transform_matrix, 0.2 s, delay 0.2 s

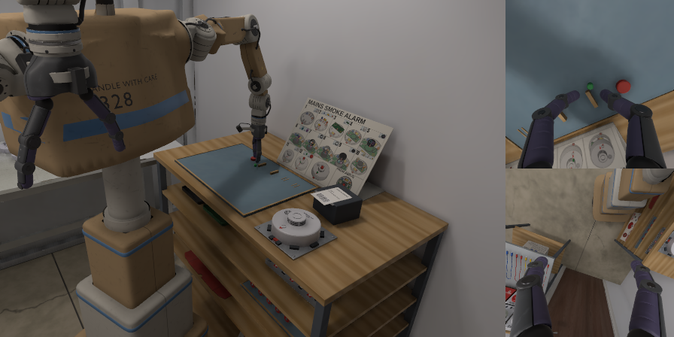R 291 -287 464, 0 0 -100, 0 100 0, 126, tips 0 -74 146, 0 74 147. L 26 634 52, 0 -1 -100, -69 73 -1, 31, tips 0 24 146, 0 -23 147. Base. Camera 761 -565 707, -47 76 -45, 83 55 5
right matrix: -1.000 0.002 -0.002 0.291 0.002 1.000 0.001 -0.287 0.002 0.001 -1.000 0.464; gripper: 0.126; thumb: 0.000 -0.074 0.146; index: 0.000 0.074 0.147
left matrix: -0.728 -0.685 0.000 0.026 -0.685 0.728 -0.007 0.634 0.005 -0.006 -1.000 0.052; gripper: 0.031; thumb: 0.000 0.024 0.146; index: 0.000 -0.023 0.147
base: 0.000 0.000 0.000

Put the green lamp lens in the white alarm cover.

left matrix: -0.728 -0.686 0.000 0.025 -0.686 0.728 -0.003 0.635 0.002 -0.002 -1.000 0.048; index: 0.000 -0.024 0.147
